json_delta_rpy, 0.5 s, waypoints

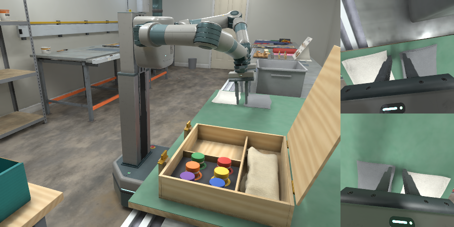R 609 -130 25, 13 0 -99, -99 0 -13, 34. L 609 125 25, 13 0 -99, 99 0 13, 34. Base. Camera 688 -1529 447, -32 88 -35, 94 34 1

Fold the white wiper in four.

{"right": {"position": {"x": -5.1, "y": -0.3, "z": 33.5}, "rotation": {"roll": 0.0, "pitch": 1.3, "yaw": 0.0}}, "left": {"position": {"x": -4.4, "y": 0.7, "z": 33.4}, "rotation": {"roll": 0.0, "pitch": 1.3, "yaw": 0.0}}, "base": {"forward": 0.0, "left": -0.4, "turn_left": 0.0}}
